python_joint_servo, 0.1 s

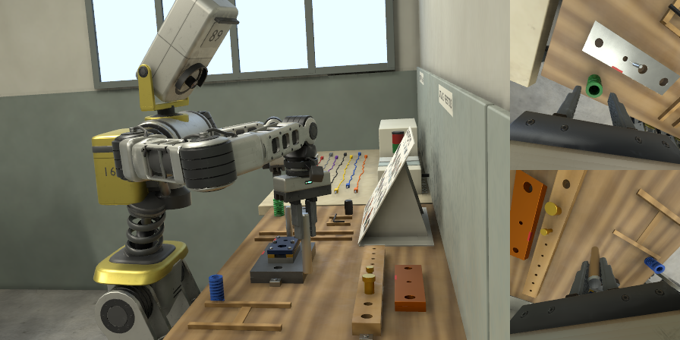R joints 93 48 -87 119 -86 94 119, 378 -167 140, 1 0 -100, -75 -66 0, 19. L joints 113 124 -107 113 -101 98 5, 192 550 81, 0 0 -100, 26 -97 0, 50. Torso joints 416. Base. Camera 564 -1435 485, -21 96 -16, 98 21 -7
right.servo_j([1.618, 0.841, -1.521, 2.070, -1.509, 1.632, 2.079])
right.gripper.move(0.019)
left.servo_j([1.979, 2.164, -1.860, 1.965, -1.758, 1.705, 0.079])
left.gripper.move(0.050)
torso.move(0.416)
base.move(0.000, 0.000, 0.000)

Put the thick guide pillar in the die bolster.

right.servo_j([1.608, 0.713, -1.515, 2.173, -1.509, 1.624, 2.090])
right.gripper.move(0.000)
left.servo_j([1.979, 2.165, -1.861, 1.964, -1.758, 1.704, 0.078])
